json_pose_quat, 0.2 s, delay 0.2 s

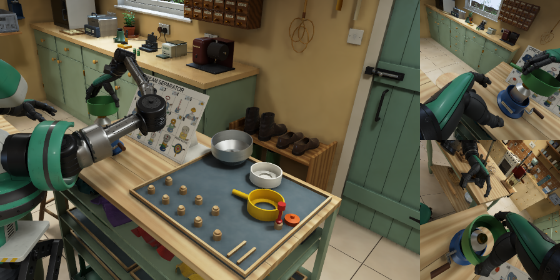R 546 -214 215, -2 -1 -100, 31 95 -2, 96, tips 15 -15 120, 20 115 118, 4 113 122, -12 109 121, -28 106 101. L 494 -12 172, 8 -81 -58, -100 -10 1, 86, tips 15 4 124, 24 -97 125, 6 -97 126, -10 -41 66, -22 -39 60. Base. Camera -788 -567 738, 89 -6 -45, -4 -100 5
{"right": {"position": [0.546, -0.214, 0.215], "rotation": [0.007, -0.157, -0.988, 0.008], "gripper": 0.096, "thumb": [0.015, -0.015, 0.120], "index": [0.020, 0.115, 0.118], "middle": [0.004, 0.113, 0.122], "ring": [-0.012, 0.109, 0.121], "little": [-0.028, 0.106, 0.101]}, "left": {"position": [0.494, -0.012, 0.172], "rotation": [0.311, 0.659, -0.596, 0.339], "gripper": 0.086, "thumb": [0.015, 0.004, 0.124], "index": [0.024, -0.097, 0.125], "middle": [0.006, -0.097, 0.126], "ring": [-0.010, -0.041, 0.066], "little": [-0.022, -0.039, 0.060]}, "base": [0.000, 0.000, 0.000]}

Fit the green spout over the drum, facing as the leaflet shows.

{"right": {"position": [0.557, -0.205, 0.175], "rotation": [0.005, -0.113, -0.994, 0.004], "thumb": [0.012, -0.003, 0.122], "index": [0.019, 0.104, 0.123], "middle": [0.005, 0.105, 0.123], "ring": [-0.012, 0.103, 0.123], "little": [-0.028, 0.107, 0.100]}, "left": {"position": [0.494, -0.013, 0.172], "thumb": [0.015, 0.005, 0.124], "middle": [0.006, -0.098, 0.126], "little": [-0.021, -0.039, 0.060]}}
